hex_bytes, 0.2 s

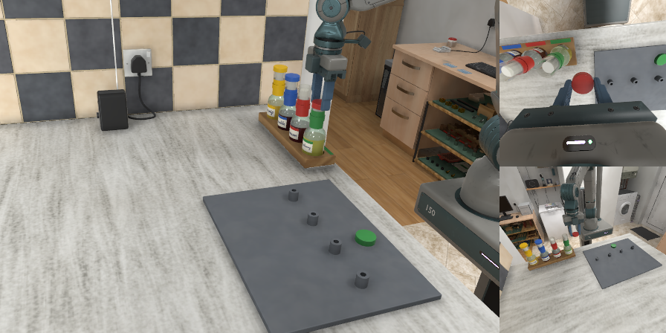R 193 398 1088, 0 100 0, 34 1 -94, 41. Camera 603, 3 47 88, 100 -6 0

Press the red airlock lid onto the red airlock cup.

86F6076F6800800800B6D
